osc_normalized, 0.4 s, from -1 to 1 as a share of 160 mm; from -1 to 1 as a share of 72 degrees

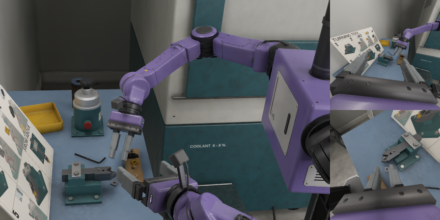R 552 -56 86, 17 65 -74, 97 -25 0, 26. L 478 255 273, 52 -83 -18, -85 -49 -18, 94. Camera 485 984 842, -5 -87 -50, -100 1 7

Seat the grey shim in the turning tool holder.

[0.049, 0.135, -0.310, 0.002, 0.000, -0.051, 0.45, 0.000, 0.000, 0.000, 0.000, 0.000, 0.000, -1.00]
